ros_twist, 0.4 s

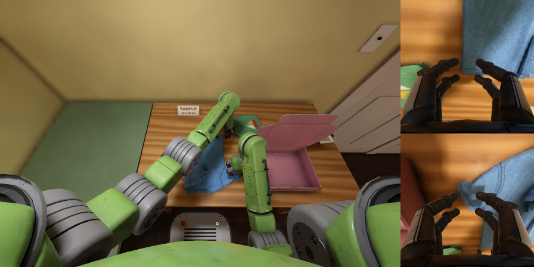R 344 -177 48, 0 0 -100, 0 100 0, 31, tips 18 -23 146, 18 24 146, -18 24 146, -18 -24 146. L 551 -119 46, 0 0 -100, 0 100 0, 31, tips 18 23 146, 18 -23 147, -18 -23 147, -18 23 146. Base. Head 0 57. Camera 103 -2 752, 54 0 -84, 0 -100 0

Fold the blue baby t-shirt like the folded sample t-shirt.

right_twist: {linear: {x: 0.001, y: 0.001, z: -0.010}, angular: {x: 0.00, y: 0.00, z: 0.00}}
right_gripper: {position: 0.031}
right_thumb: {thumb_x: 0.000, thumb_y: 0.000, thumb_z: 0.000}
right_index: {index_x: 0.000, index_y: 0.000, index_z: 0.000}
right_middle: {middle_x: 0.000, middle_y: 0.000, middle_z: 0.000}
right_ring: {ring_x: 0.000, ring_y: 0.000, ring_z: 0.000}
left_twist: {linear: {x: -0.002, y: -0.001, z: -0.009}, angular: {x: 0.00, y: 0.00, z: 0.00}}
left_gripper: {position: 0.031}
left_thumb: {thumb_x: 0.000, thumb_y: 0.000, thumb_z: 0.000}
left_index: {index_x: 0.000, index_y: 0.000, index_z: 0.000}
left_middle: {middle_x: 0.000, middle_y: 0.000, middle_z: 0.000}
left_ring: {ring_x: 0.000, ring_y: 0.000, ring_z: 0.000}
cmd_vel: {linear: {x: 0.000, y: 0.000}, angular: {z: 0.000}}
head: {pan: 0.00, tilt: 0.00}
